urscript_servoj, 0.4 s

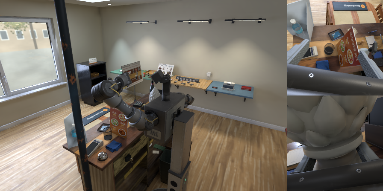R joints -5 72 -62 116 74 -14 -134, 446 -510 94, 99 -14 1, -14 -99 1, 79. L joints 157 41 -102 134 -68 14 -6, 445 193 489, 69 -20 -70, -28 -96 0, 110. Torso joints 909. Base. Camera -475 1066 1001, 52 -76 -38, -82 -57 0
servoj([-0.0874, 1.2623, -1.0802, 2.0290, 1.2962, -0.2492, -2.3316]) # right
rq_move(72) # right
servoj([2.7474, 0.7180, -1.7775, 2.3387, -1.1925, 0.2406, -0.1097]) # left
rq_move(0) # left
set_torso([0.909])
set_base([0.000, 0.000, 0.0000])

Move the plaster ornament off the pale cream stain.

servoj([-0.0783, 1.2634, -1.0743, 2.0072, 1.2833, -0.2477, -2.3029]) # right
rq_move(95) # right
servoj([2.7523, 0.7281, -1.7761, 2.3483, -1.1933, 0.2431, -0.1078]) # left
set_base([0.000, 0.000, 0.0004])
